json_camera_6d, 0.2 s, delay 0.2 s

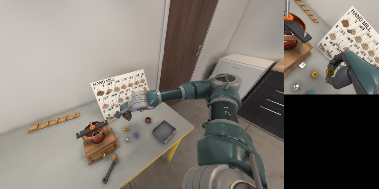R -91 139 575, 0 79 62, -68 -45 58, 19, tips 15 30 124, 24 64 125, 6 63 125, -10 41 57, -22 41 52. Base. Camera 586, 0 -79 -61
{"arm": {"position": [-0.091, 0.139, 0.575], "rotation": [-0.735, 0.417, -0.535, -0.678, -0.454, 0.578], "gripper": 0.019, "thumb": [0.015, 0.030, 0.124], "index": [0.024, 0.064, 0.125], "middle": [0.006, 0.063, 0.125], "ring": [-0.010, 0.041, 0.057], "little": [-0.022, 0.041, 0.052]}, "base": [0.000, 0.000, 0.000]}

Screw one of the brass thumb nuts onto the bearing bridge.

{"arm": {"position": [-0.152, 0.104, 0.498], "rotation": [-0.618, 0.482, -0.621, -0.786, -0.382, 0.486], "gripper": 0.004, "thumb": [0.016, 0.045, 0.119], "index": [0.023, 0.056, 0.123], "middle": [0.006, 0.056, 0.122], "ring": [-0.010, 0.043, 0.056], "little": [-0.021, 0.041, 0.051]}, "base": [0.000, 0.000, 0.000]}
